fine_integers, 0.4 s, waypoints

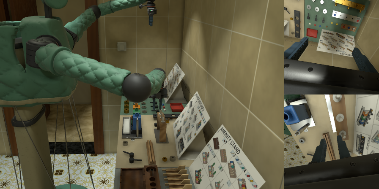R 675 -47 220, 0 0 -100, 100 1 0, 27. L 673 618 664, 0 0 -100, 0 100 0, 110. Base. Camera 516 -1447 835, 4 93 -35, 100 -4 1
67513,-4691,21987,-22112,-22316,-43,2700,67314,61793,66409,-1,-31400,4,11000,0,0,0

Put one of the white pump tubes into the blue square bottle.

71153,-6911,20542,-22176,-22322,-56,2700,67288,61891,66396,2,-31400,31,11000,-1,-7,-1
